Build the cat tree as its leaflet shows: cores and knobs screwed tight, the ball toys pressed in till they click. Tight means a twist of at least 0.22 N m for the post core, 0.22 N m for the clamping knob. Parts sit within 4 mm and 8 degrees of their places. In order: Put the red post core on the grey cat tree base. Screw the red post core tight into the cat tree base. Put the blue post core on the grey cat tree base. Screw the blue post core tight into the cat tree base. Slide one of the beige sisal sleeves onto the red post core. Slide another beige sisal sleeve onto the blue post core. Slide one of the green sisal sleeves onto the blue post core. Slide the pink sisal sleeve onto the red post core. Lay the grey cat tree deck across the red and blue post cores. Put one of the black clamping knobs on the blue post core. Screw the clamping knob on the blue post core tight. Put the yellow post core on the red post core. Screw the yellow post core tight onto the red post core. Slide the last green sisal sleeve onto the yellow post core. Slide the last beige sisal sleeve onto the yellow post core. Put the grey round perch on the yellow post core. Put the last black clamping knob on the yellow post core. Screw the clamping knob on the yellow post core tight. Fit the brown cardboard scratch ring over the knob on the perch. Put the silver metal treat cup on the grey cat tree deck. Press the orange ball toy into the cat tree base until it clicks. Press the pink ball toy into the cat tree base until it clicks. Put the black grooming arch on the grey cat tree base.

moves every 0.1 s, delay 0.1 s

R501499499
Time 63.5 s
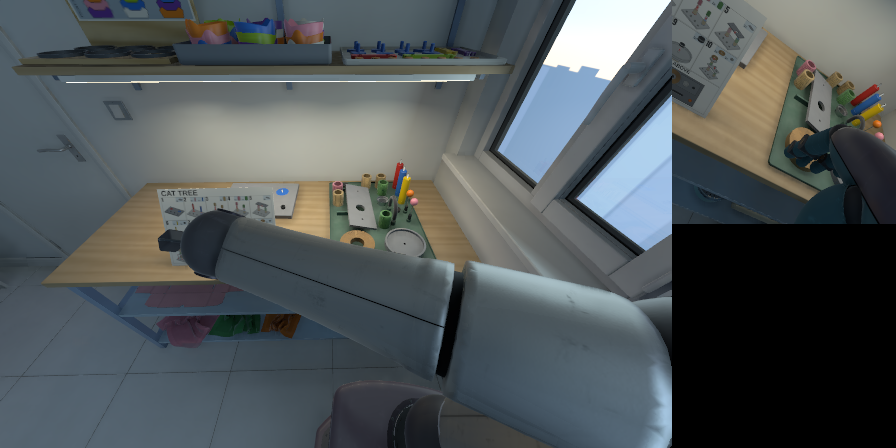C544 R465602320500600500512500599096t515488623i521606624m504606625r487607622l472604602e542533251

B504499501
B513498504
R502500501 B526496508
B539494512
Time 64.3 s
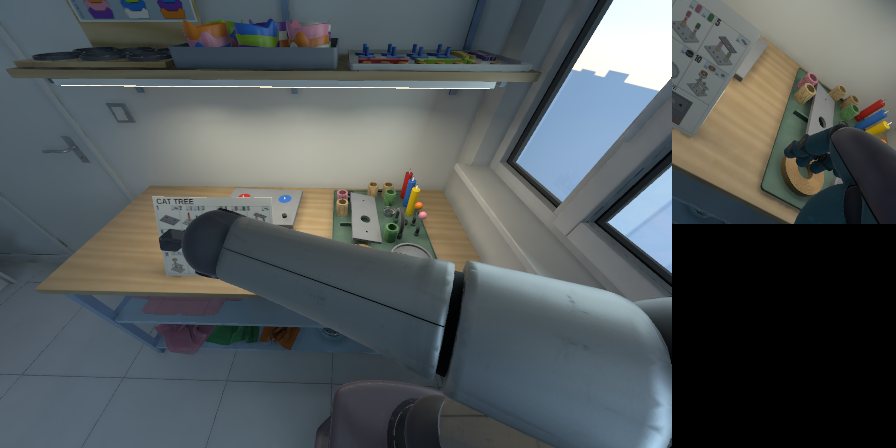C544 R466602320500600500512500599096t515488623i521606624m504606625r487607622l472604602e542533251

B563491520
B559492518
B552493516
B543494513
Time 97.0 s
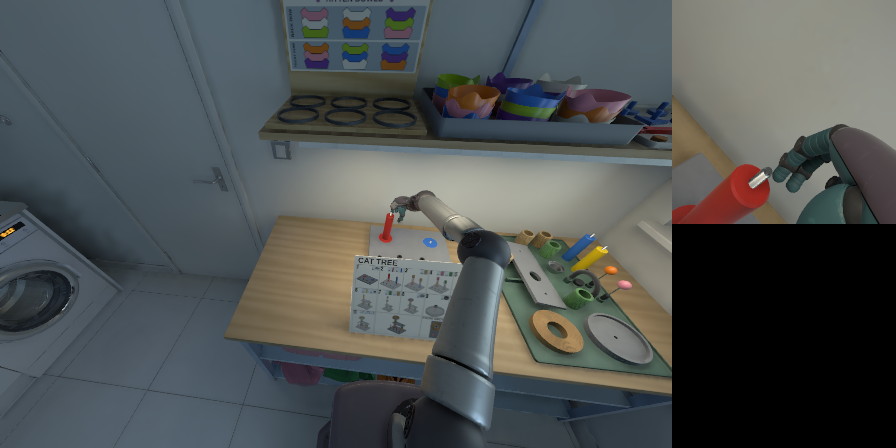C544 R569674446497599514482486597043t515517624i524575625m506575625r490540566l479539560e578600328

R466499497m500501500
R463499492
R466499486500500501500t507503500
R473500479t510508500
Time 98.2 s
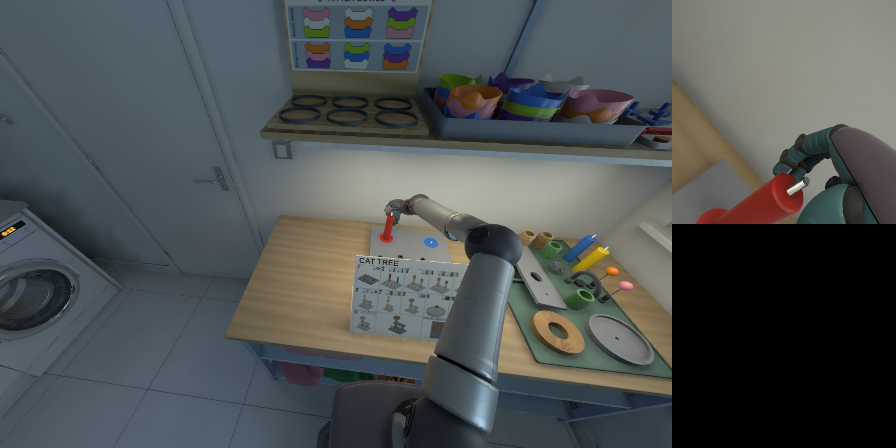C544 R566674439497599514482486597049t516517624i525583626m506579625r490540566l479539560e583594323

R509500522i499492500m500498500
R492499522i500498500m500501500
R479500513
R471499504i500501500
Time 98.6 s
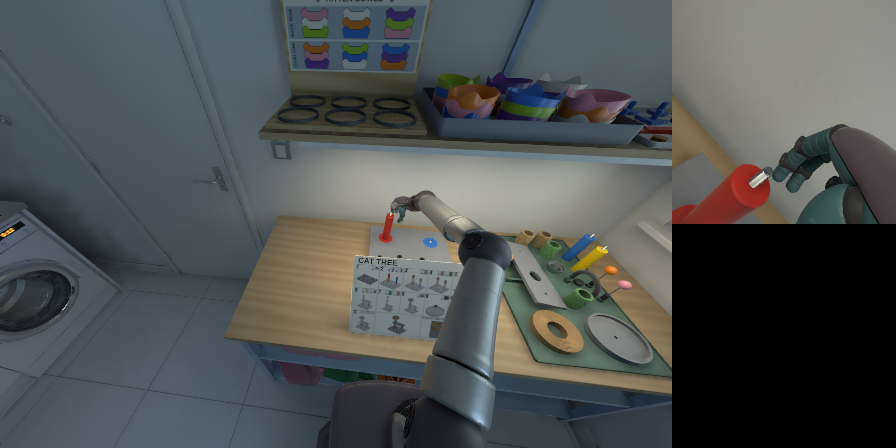C544 R569674446497599514482486597043t515517624i524575625m506575625r490540566l479539560e578601328

R466499496
R463498492
R466499486
R474499481t508508500
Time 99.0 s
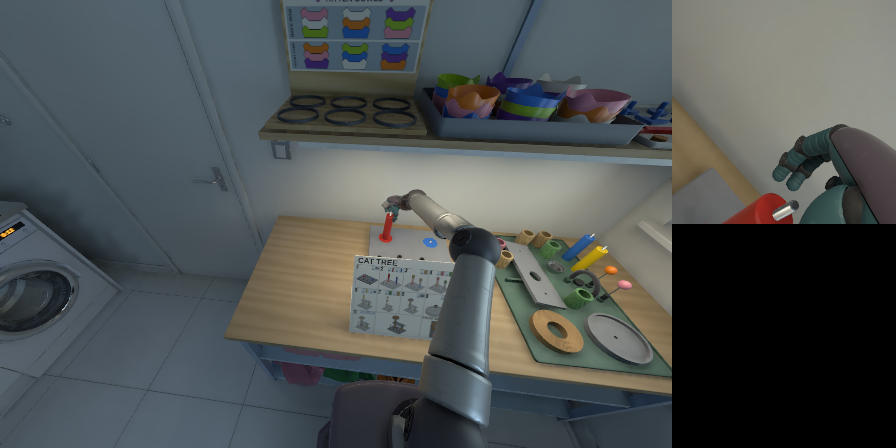C544 R560674445498599514482486597051t510510624i524576625m506576625r490540566l479539560e574596329

R492499477t505508500
R507501475t501502500
R522501482t499500500
R531501492
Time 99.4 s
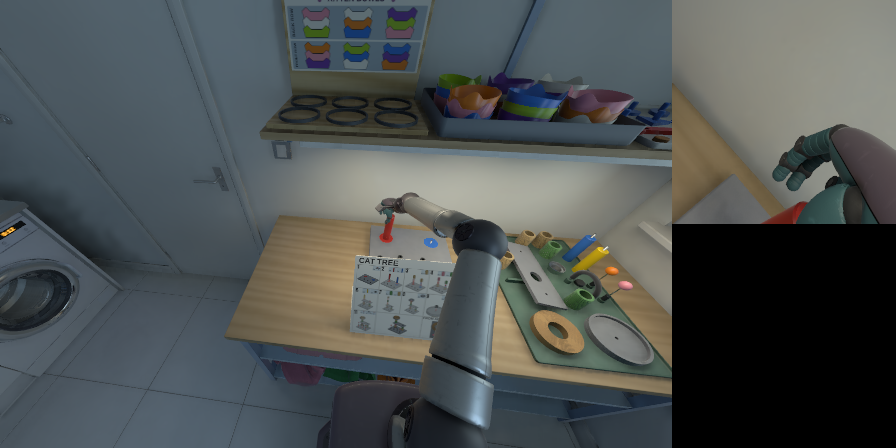C544 R557674439498599514482486597043t516519624i524576625m506576625r490540566l479539560e576589325

R536501500t499499500
R540501505
R534500511m499492499
R526500517m499494499
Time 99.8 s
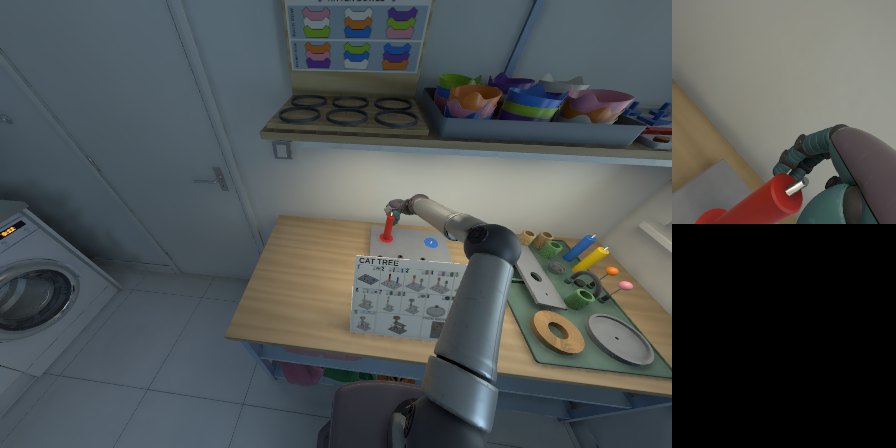C544 R566674439497599514482486597047t515518624i525582626m506578625r490540566l479539560e582594324

R509499521i499493499m500499500
R493500520i500498499
R479500512i499500500m500502500
R470499503i500501500m500501500
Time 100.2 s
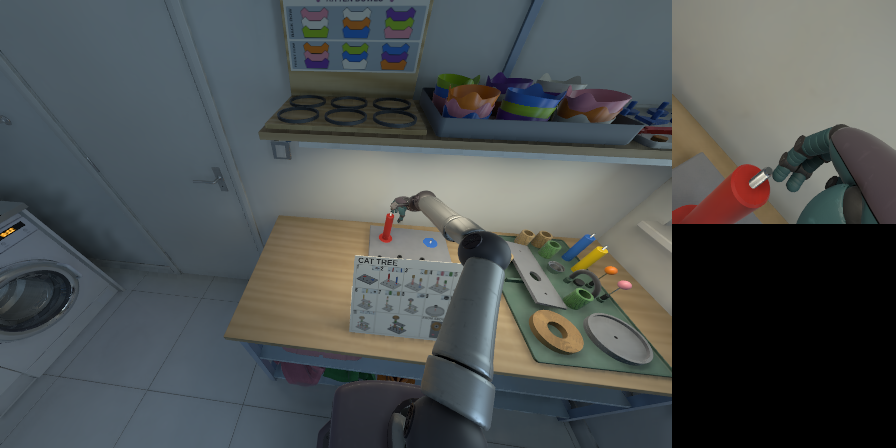C544 R569674446497599514482486597043t515518624i524575625m506575625r490540566l479539560e578601328

R466499497
R464498493
R466499487e491481498
R474499481t508508500
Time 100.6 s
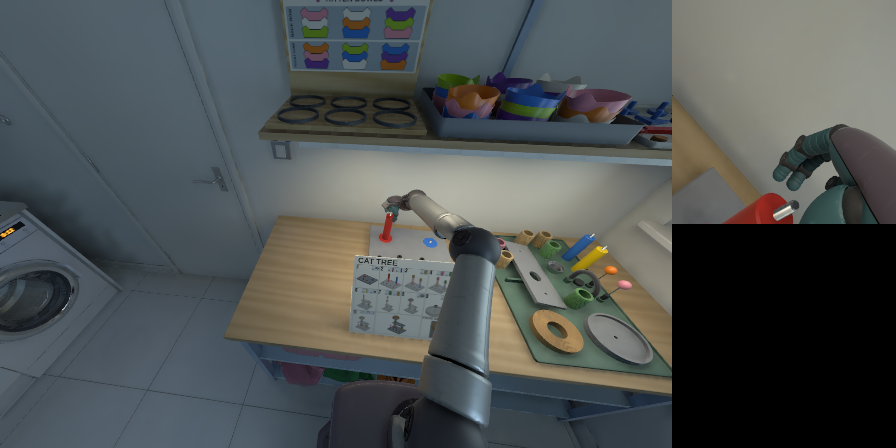C544 R560674445498599514482486597051t509510624i524576625m506576625r490540566l479539560e574596329

R491499477t506508500
R507501474t501502500
R521501482
R531501492t498499500
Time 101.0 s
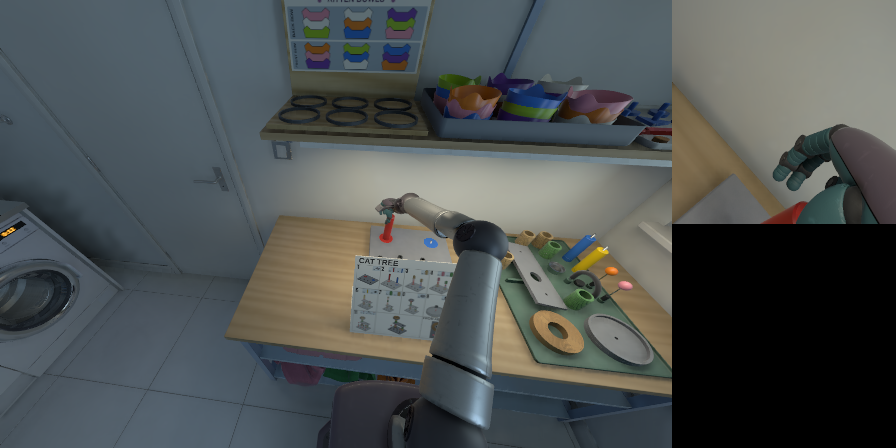C544 R556674440498599514482486597043t517519624i524576625m506576625r490540566l479539560e576590326

R536501500
R541501505
R535500511m499492499
R526500517m499494499
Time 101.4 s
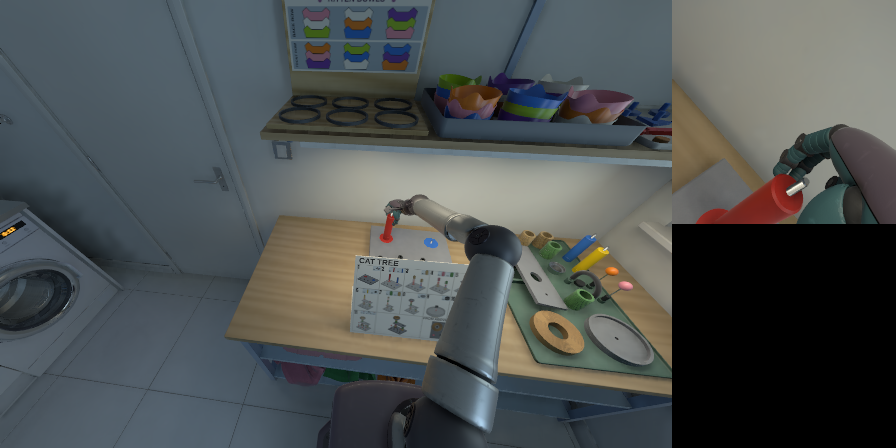C544 R566674439497599514482486597048t515518624i525582625m506578625r490540566l479539560e583595324

R509499521i499493500m500499500
R493500521i500498500
R479500513i500500501
R471499503i500501500m500501500
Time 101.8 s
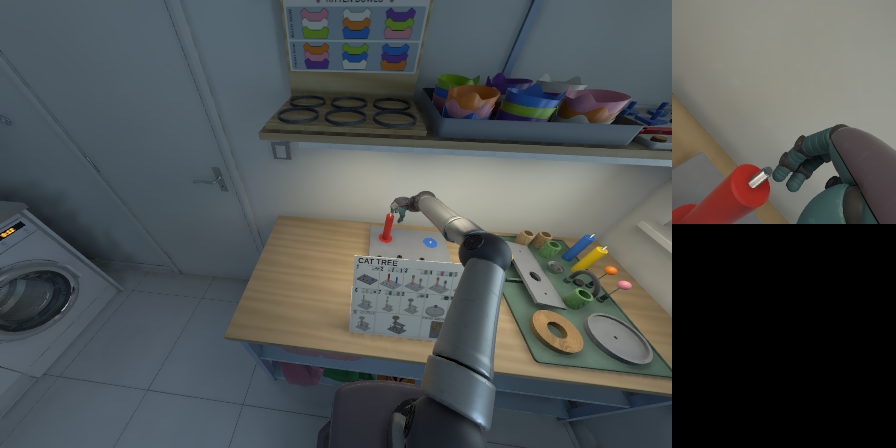C544 R569675446497599514482486597043t515518624i524575625m506576625r490540566l479539560e579602328

R466498496
R464498492
R466499486t506503500
R474499481t509507500
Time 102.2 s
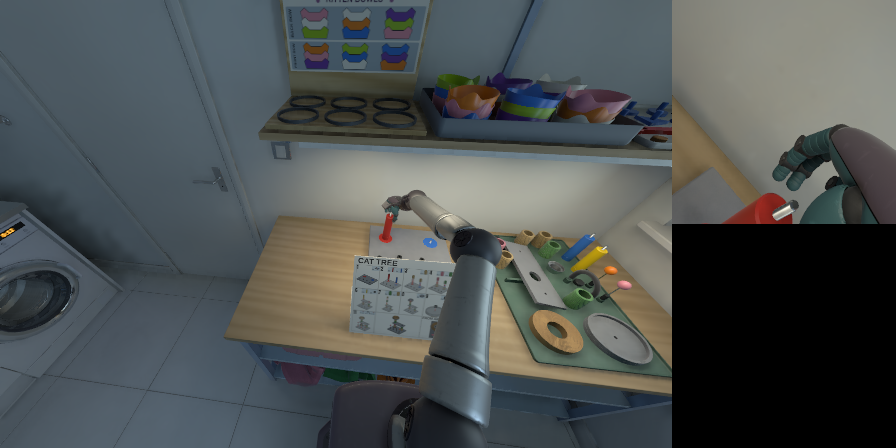C544 R560675445498599514482486597051t509511624i524576625m506576625r490540566l479539560e575596329

R491500477t507508500
R506501475t501502500
R521501483t499500500
R531501492
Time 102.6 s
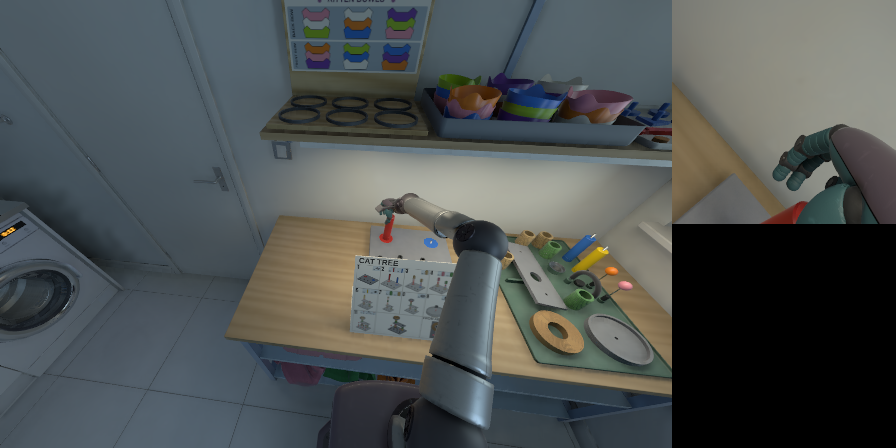C544 R557674439498599514482486597043t517519624i524576625m506576625r490541566l479539560e577590325

R536501500
R541501504
R535500511m499492499
R526500517m500494499
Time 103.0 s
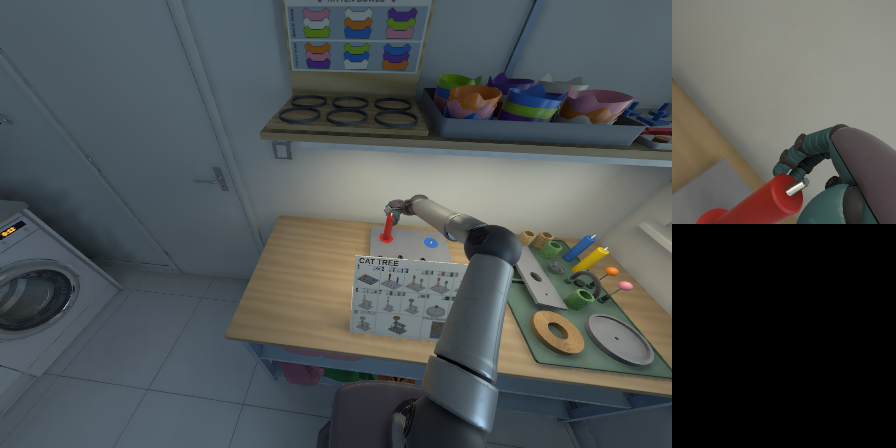C544 R565675439497599514482486597048t516518624i525581625m506580626r490540566l479539560e582593324

R509499521i498493500m500499500
R493499521i499498500
R479500513
R471499503i501501500e486499507
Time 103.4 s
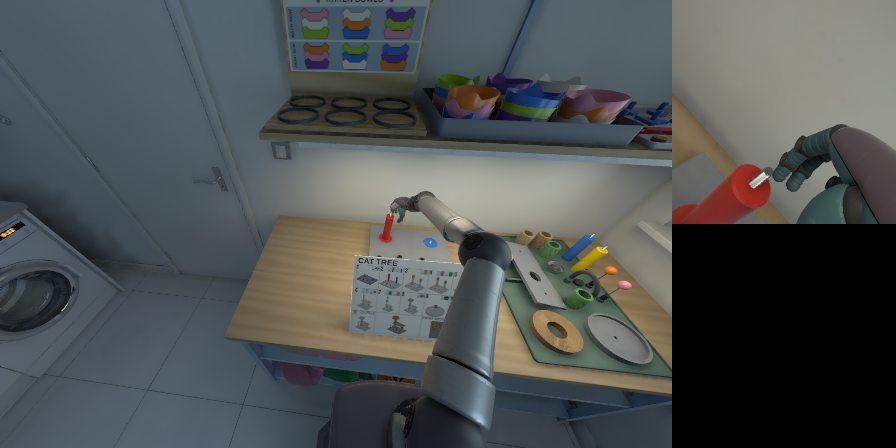C544 R569675446497599514482486597043t516518624i523575625m506576625r490540566l479539560e579602328

R466499496
R464498492
R465499486t506502501
R471499482t510506501
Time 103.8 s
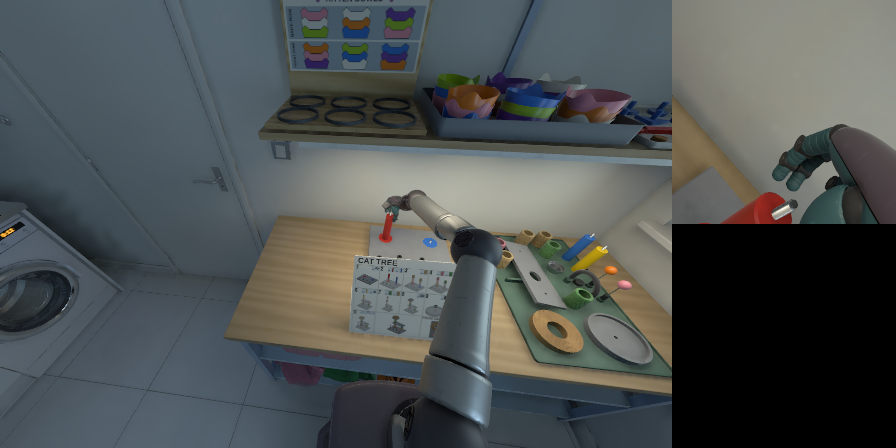C544 R560675445498599514482486597050t508511624i524576625m506576625r490540566l479539560e575597328

R484499484t508508500
Rt501502500
R499501493
Rt498499500
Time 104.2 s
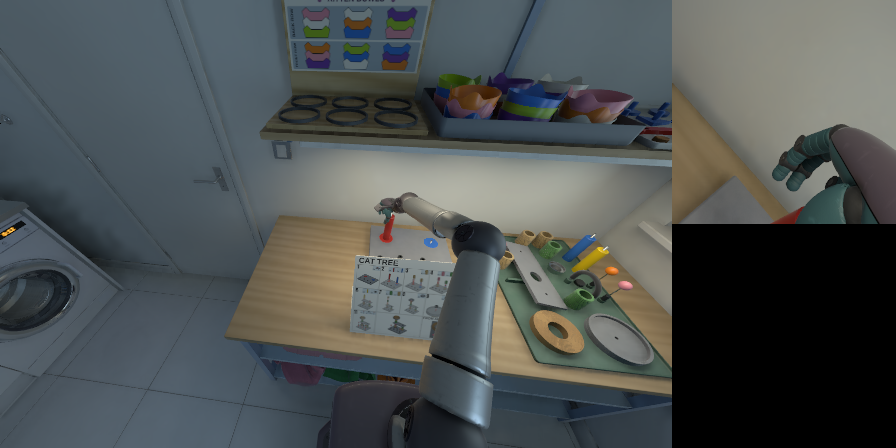C544 R555674442498599514482486597043t518518624i524576625m506576625r490540566l479539560e575592327

hold
hold
R507500492t499500500
R514500486
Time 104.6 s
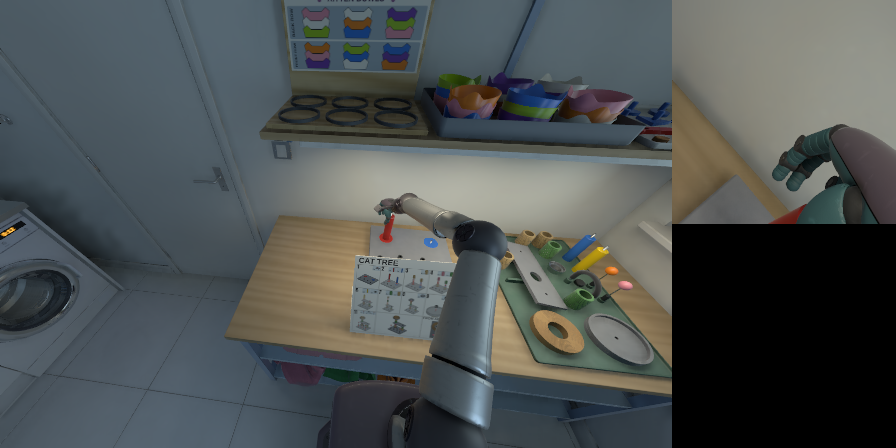C544 R555674441498599514482486597044t516517624i524576625m506576625r490540566l479539560e575591327

R525500487r500499500
R533501493
R537501501
R541500506
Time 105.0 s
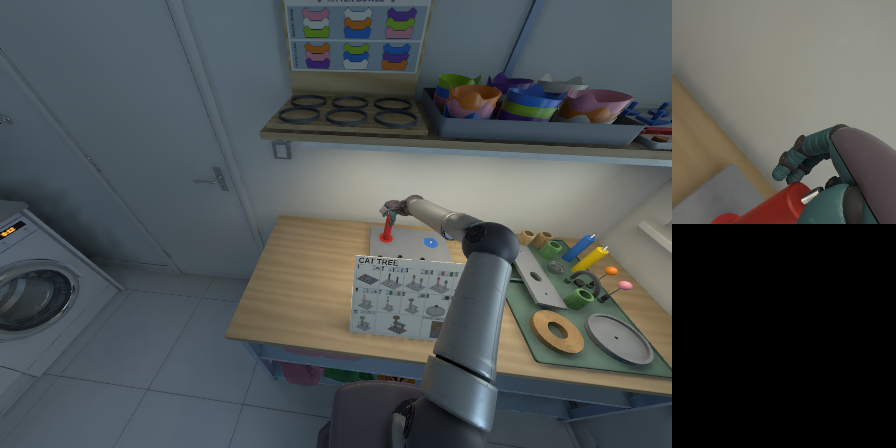C544 R562675438497599514481486597048t515517624i524576625m508583626r490540566l479539560e581592324

R535499511m498492499r500501500
R526499516i498495500m499493499
R506499512i498493500m500499500
R487500506i499498500
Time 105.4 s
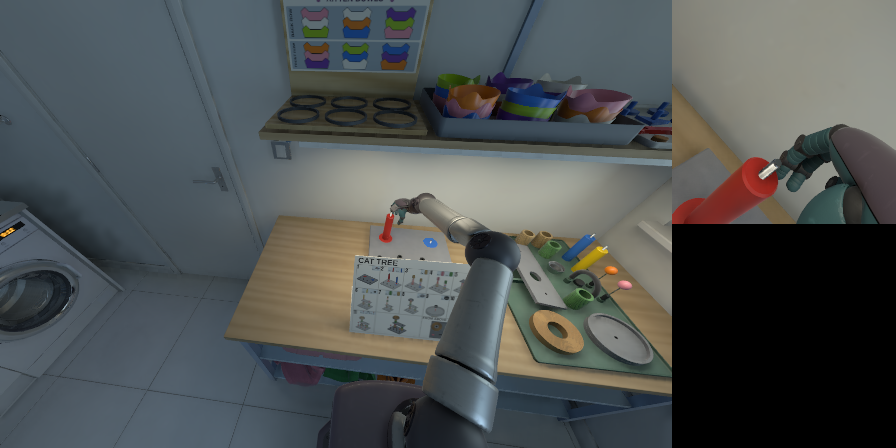C544 R570675443497599514482486597043t515517624i524576626m506575625r490540566l479539560e582599325

R478503499
R478505496i500501500m500501500
R485504497
hold
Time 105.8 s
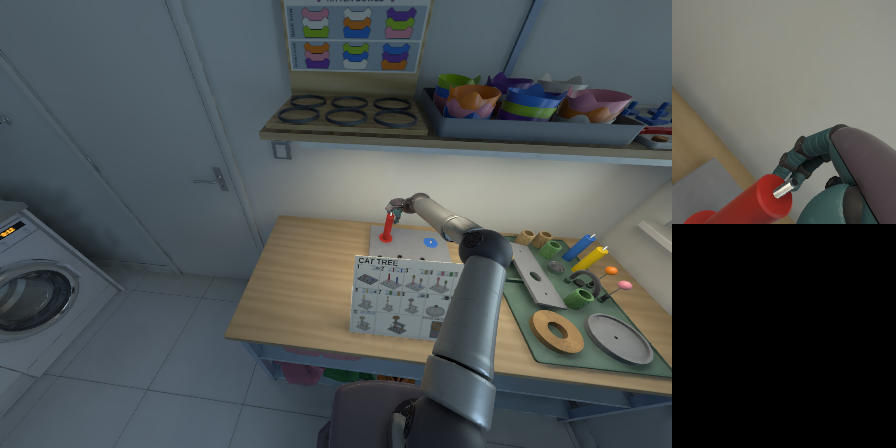C544 R564676442497599514482486597044t515517624i523576626m506576625r490540566l479539560e580597326

hold
Rt500501500i500499500
Rt500506499i500497499m500497499r500500499l500500499
Rt500505500i500495500m500495500r500499500l500501500
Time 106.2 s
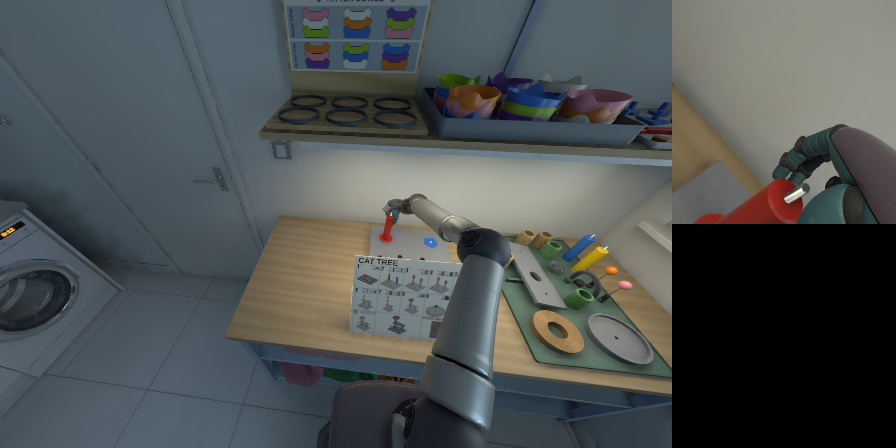C544 R563676443497599514482486597042t515519624i523575625m506576625r490540566l479539559e579597327

Rt500511500i500489500m500489500r500499500l501500500
Rt500504500i500499500m500499500r499500500l501500500
Rt501515496i499496498m500497498r500501498l500500498
R500500499t503527491i498490497m500493496r500500497
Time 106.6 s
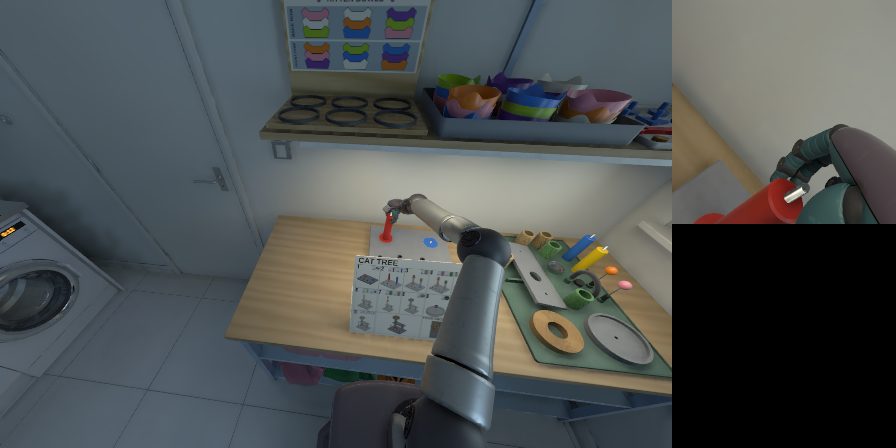C544 R563676442497599514482486597033t515523625i524570625m506570625r490540566l479539559e579597327

Rt503530489i499487496m500489496r500500497l501500497
Rt503532489i499484496m500488496r500500497
Ri498483496m499487496r500500497l501501498
Rr500500497l500500498
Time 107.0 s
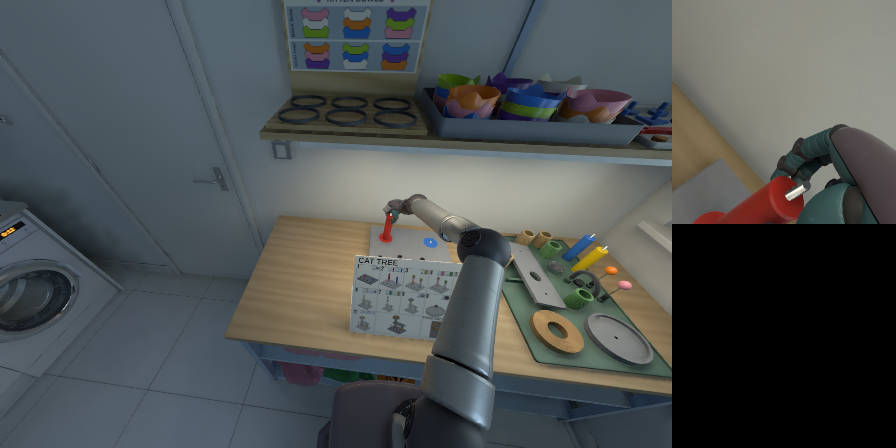C544 R563677442497599513482486597028t515525624i524569625m506567624r490540562l479540556e579597327

Rt503532488r500500497l500500498
Rm500489496l500500498
Rr500501497l500501498
hold
R500499500500501500500
R499499499500507500500r500501499l500501499
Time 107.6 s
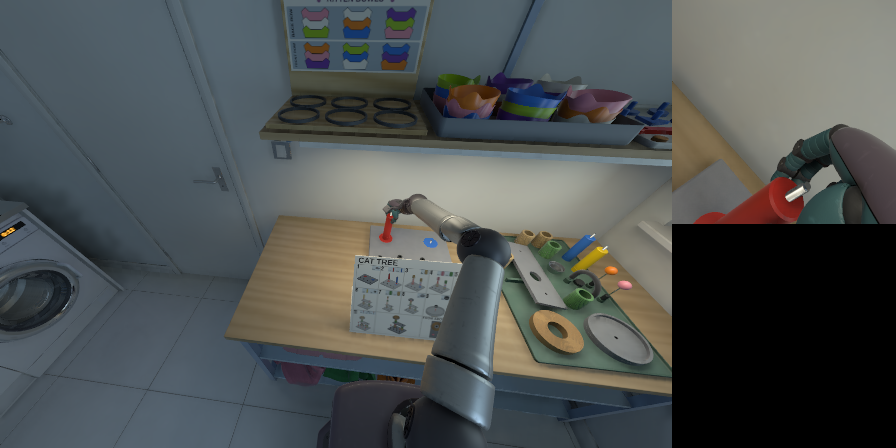C544 R563677442497599513482486597028t515525624i523569625m506567624r490541557l478541552e579597327

R498500499500515500500
R498500498501520500500
R498500498501523500500m500488495r499501499l500501499
R499500498501524500500
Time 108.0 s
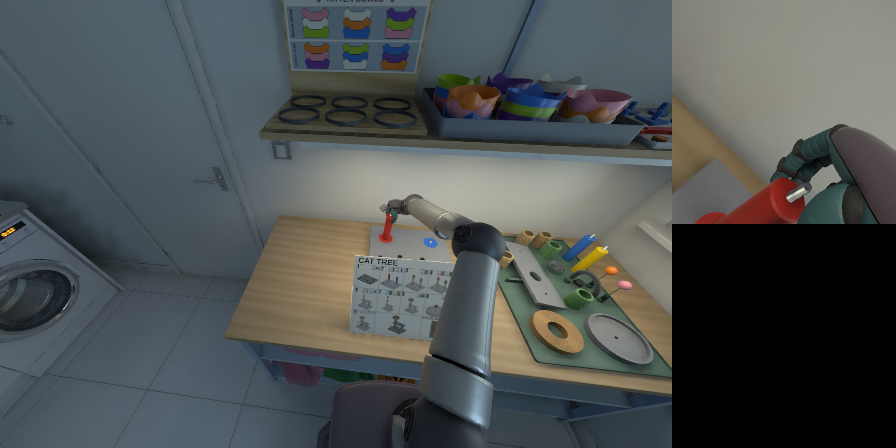C544 R563677442499599514496486599028t511526624i523569625m506568624r490541557l478541552e570590328

R499500499500524500500t509531488r500502499
R500499499500521500500
R500499499500516500500t512531489m499486495
R500499499500512500500
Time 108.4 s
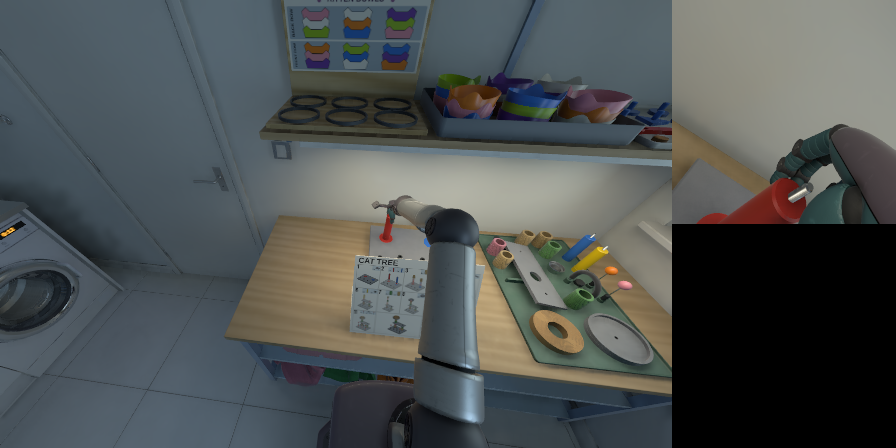C544 R563677442502599514519486597028t509526623i524569625m506569624r490543556l478542551e555585331

R500499499500510500500
R500499499500509500500t514531488i498484495
R500499499500509500500e483502503
R500499499500509500500
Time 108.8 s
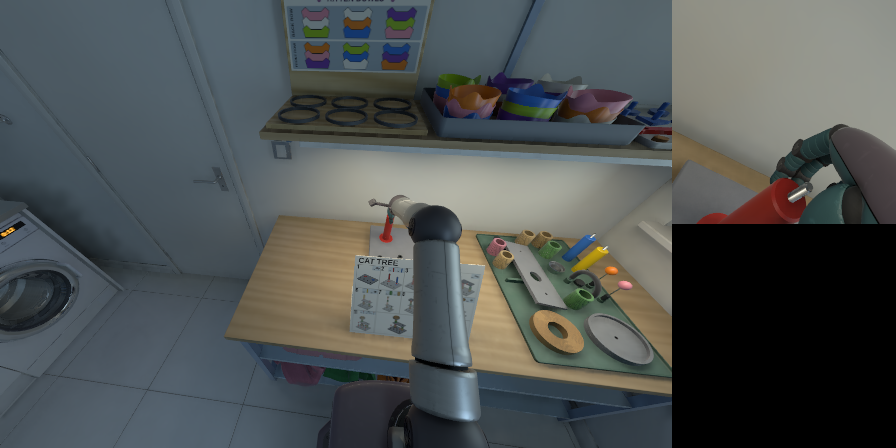C544 R563677442503599513529486595027t509526623i524569625m506568624r490543556l478542551e549585331

R499499499500509500500
R499499499500509499500t515531488m500486494
R499499499500509500500
R499499499500509500500
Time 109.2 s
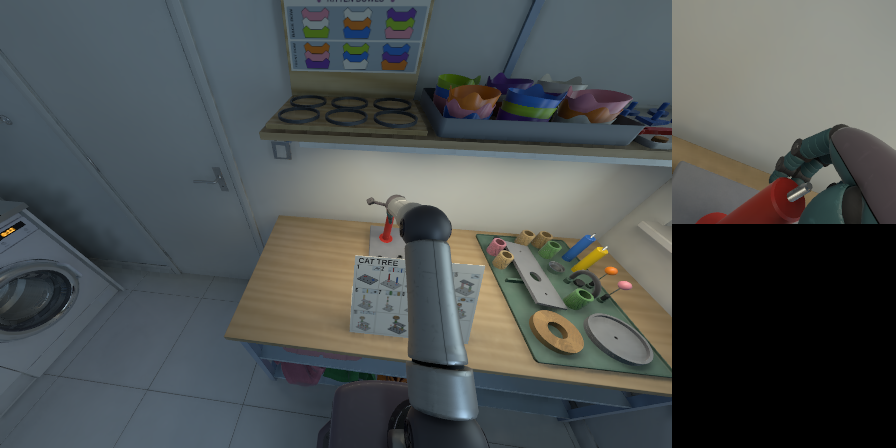C544 R563677442505599513537486592027t510527623i525568625m506568624r490543556l478542551e544585332

R500499499500498500500t516531488
hold
hold
hold
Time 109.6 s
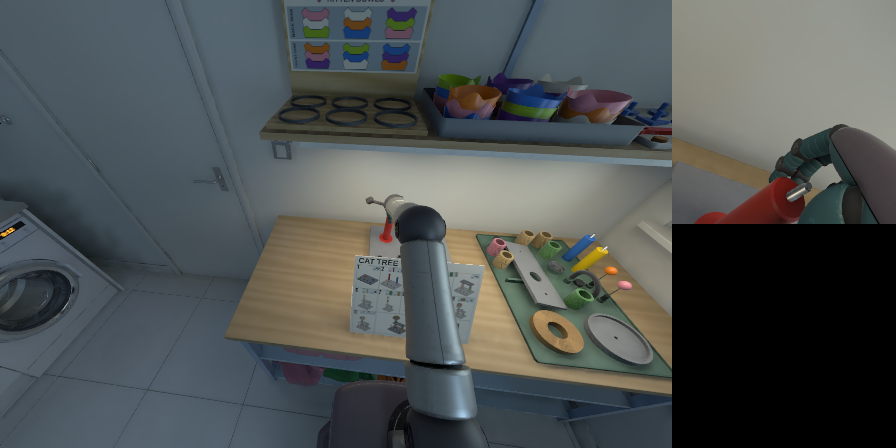C544 R563677442505599513537486592027t512526624i525569625m507568624r490543556l478542551e545585332

Rt515532488i496483495
R499499499500503501500
R498499499500508501500
R497499499501511501500t516532487
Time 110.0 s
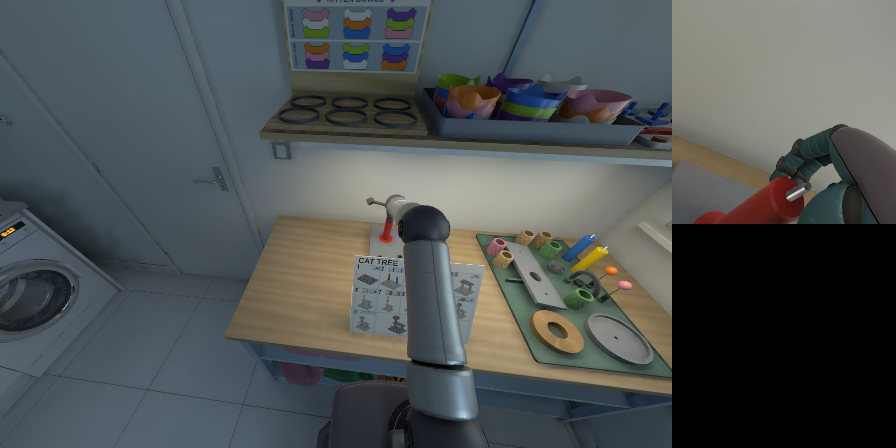C544 R563677442505599513536486592028t512526624i524569625m506568624r490543556l478542551e545585332

hold
hold
hold
R498499499500502500500
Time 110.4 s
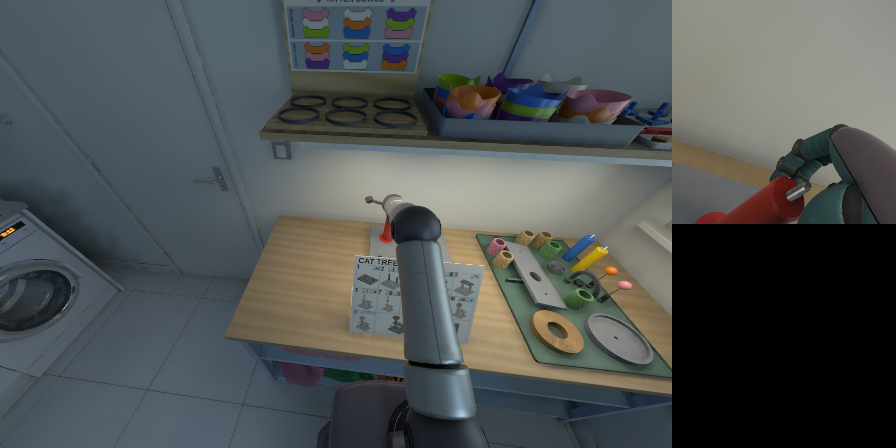C544 R563677442505599513544486589028t512526624i524569625m507568624r490543556l478542551e540586332

Rt518532487i497482494
hold
hold
R500499499500500500500
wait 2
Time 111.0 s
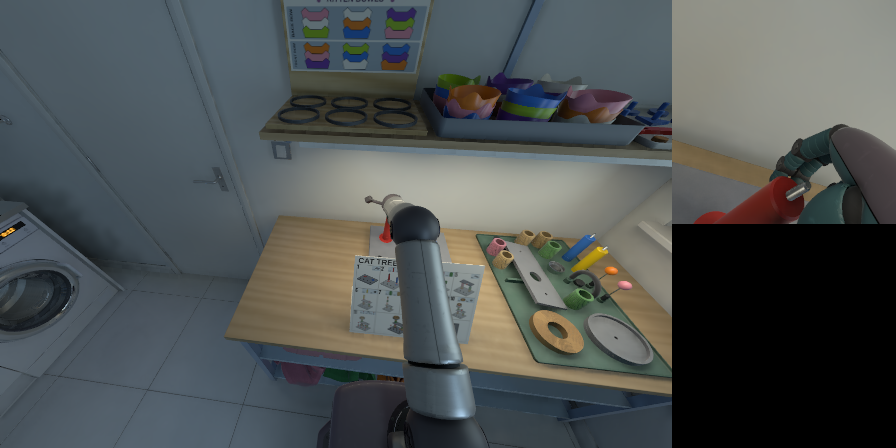C544 R563677442506599512544486589027t512527624i525569625m507568624r490543556l478542551e540586332

hold
R499499499t512521494i497488497m499490497
R498499499501502501500t503505499i499497499m500498499
R497498499t500498500i500501500m500502500
Rt500497500i500503500m500504500
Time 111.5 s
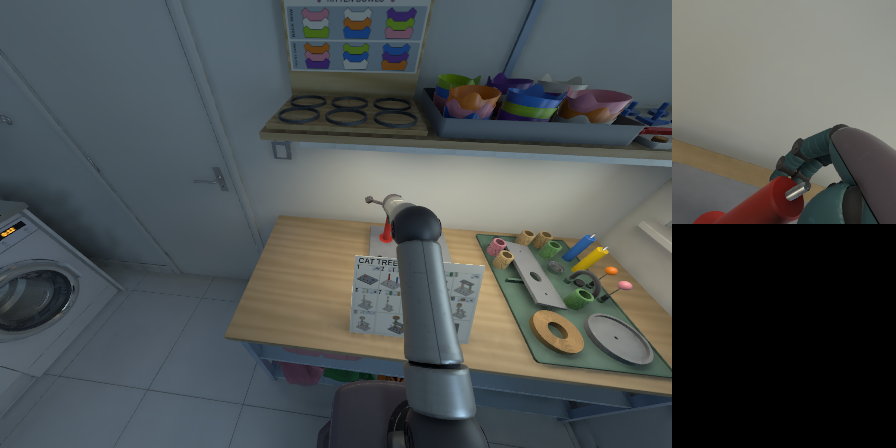C544 R563677442506599512544486589029t511526624i525570625m506569624r490543556l478542551e541586332

R497498499500502500500t501491500i500506500m500506500r500499501l500499501
R499499499t503490500i499508500m500508500r500498504l501498503
R500499499t503494500i499504500m500507500l501498506
Rt502499501i499500500m500501501r500499506l500499503
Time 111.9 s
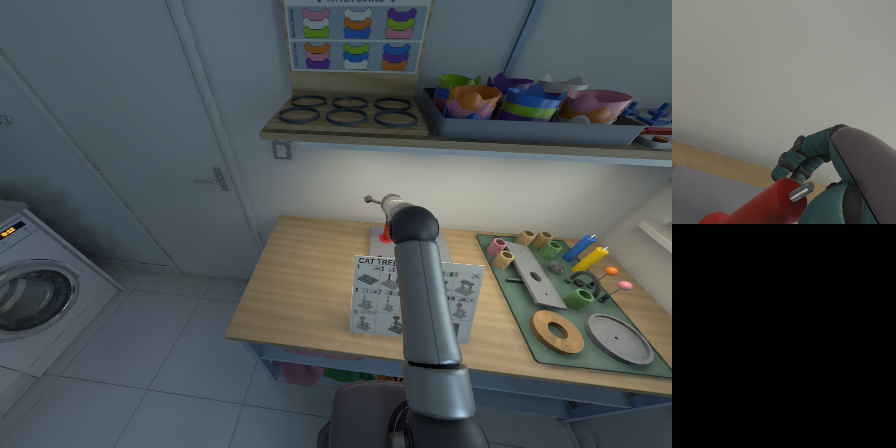C544 R562677442506599512545486588046t513517624i524578625m506577624r490542558l478541553e540586332

Rm500498501l500500502
Ri500499500r500500502l500500502
Rr500500502
hold
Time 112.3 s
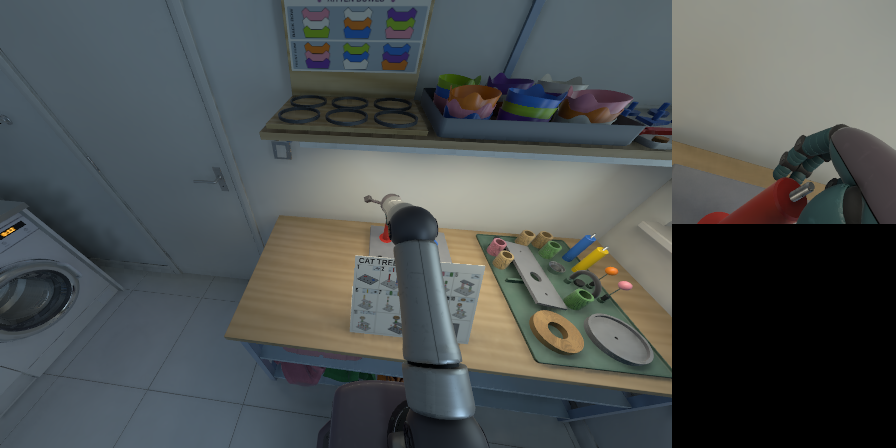C544 R562677442506599512545486588045t515517625i524577625m506576625r490541564l478540557e540586332

Rr500500502l500500502
Rr500500502
hold
Rr500499501l501499501
hold
R501496499
R501488499
R501476499
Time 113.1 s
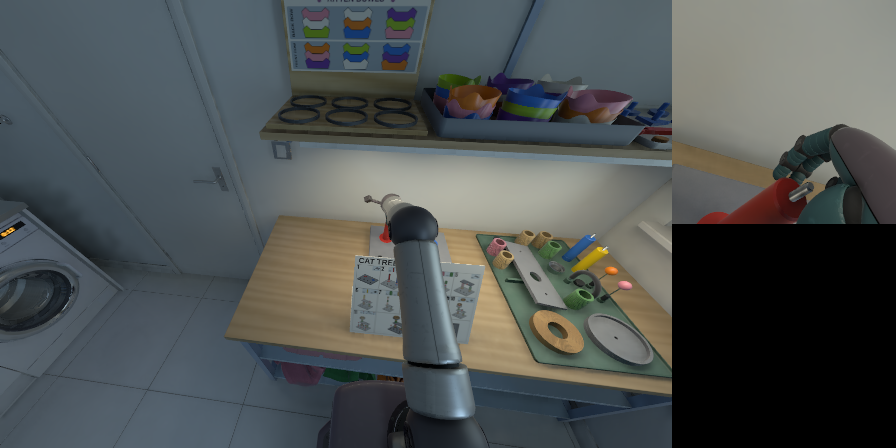C544 R562676442506599512545487588045t514517625i524577625m506576625r490540566l479539560e540585332

R501460499
R503449498t501496500i500504500m500504500
R513443495499500501500
R526449492498500501500
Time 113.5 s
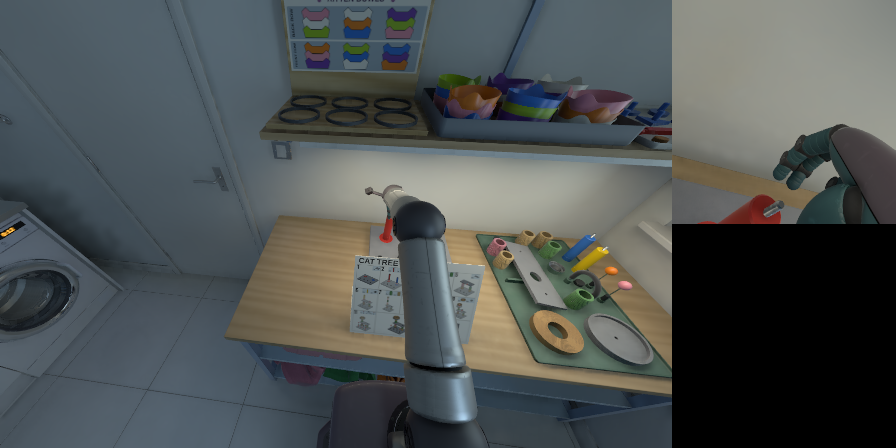C544 R563662442506599512545487588050t515514625i524579625m506579625r490540566l479539560e542578329

R544471488496499502500
R558494485495499502500
R567512483494499503500
R569520483494500503500
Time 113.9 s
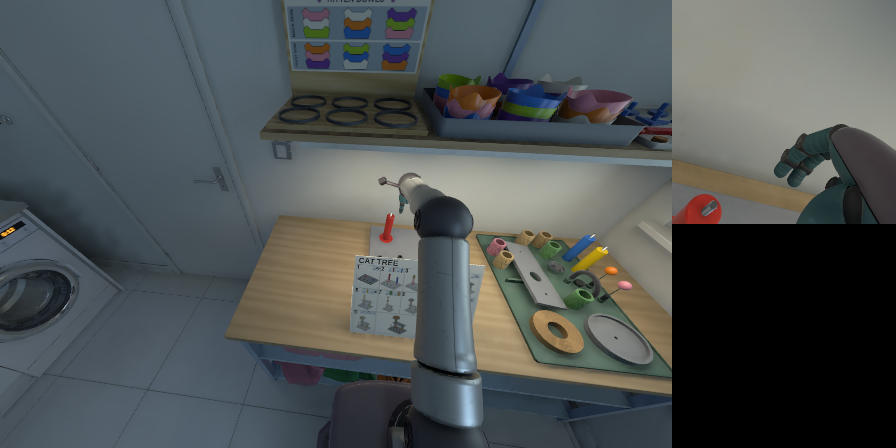C544 R578657438504600508545492589052t515513625i524580625m506580625r490540566l479539560e554576326

R565521483494500503500
R558518485495500503500
R546515488
R533510491498500501500
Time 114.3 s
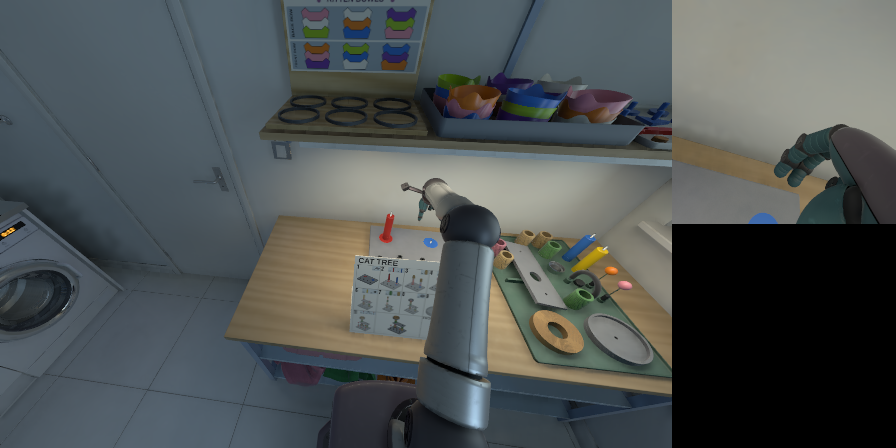C544 R597663433500600502545498589052t515513625i524580625m506580625r490540566l479539560e567581325

R519506494
R509502497499500500500
R503500498
hold
